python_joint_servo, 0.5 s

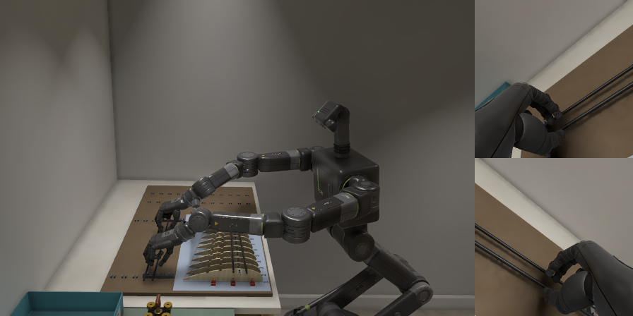R joints 96 2 -92 49 -137 62 -110, 752 -18 49, 23 -4 -97, 96 -16 24, 14, tips 15 32 124, 24 61 125, 7 61 125, -10 40 66, -22 40 59. L joints 94 26 -85 46 72 -40 16, 791 225 50, 23 -4 -97, -96 17 -23, 14, tips 15 -32 125, 24 -62 126, 6 -61 126, -10 -40 66, -22 -39 59. Torso joints 194. Base. Camera 805 1477 820, -21 -93 -31, -98 20 4
right.servo_j([1.679, 0.039, -1.613, 0.858, -2.391, 1.090, -1.919])
right.gripper.move(0.014)
right.move_thumb(0.015, 0.032, 0.124)
right.move_index(0.024, 0.061, 0.125)
right.move_middle(0.007, 0.061, 0.125)
right.move_ring(-0.010, 0.040, 0.066)
right.move_little(-0.022, 0.040, 0.059)
left.servo_j([1.634, 0.452, -1.482, 0.805, 1.257, -0.692, 0.284])
left.gripper.move(0.014)
left.move_thumb(0.015, -0.032, 0.125)
left.move_index(0.024, -0.062, 0.126)
left.move_middle(0.006, -0.061, 0.126)
left.move_ring(-0.010, -0.040, 0.066)
left.move_little(-0.022, -0.039, 0.059)
torso.move(0.194)
base.move(0.000, 0.000, 0.000)

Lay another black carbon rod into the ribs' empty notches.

right.servo_j([1.660, 0.038, -1.625, 0.859, -2.412, 1.077, -1.888])
right.move_thumb(0.014, 0.032, 0.124)
right.move_ring(-0.010, 0.040, 0.065)
right.move_little(-0.021, 0.040, 0.058)
left.servo_j([1.610, 0.450, -1.474, 0.794, 1.260, -0.667, 0.273])
left.move_little(-0.021, -0.039, 0.059)
